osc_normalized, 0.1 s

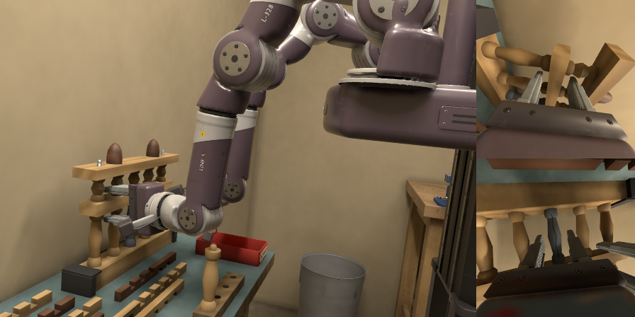R 541 -16 104, 86 26 -43, -29 96 -1, 45. L 552 93 163, 96 -26 -12, 12 -2 99, 50. Base. Camera 97 793 382, 27 -95 -13, -96 -28 9

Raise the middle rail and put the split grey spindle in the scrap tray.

[0.047, 0.007, -0.015, 0.000, 0.000, 0.000, 0.04, 0.052, -0.014, 0.001, -0.011, -0.057, 0.000, -0.07, 0.000, 0.000, 0.000]
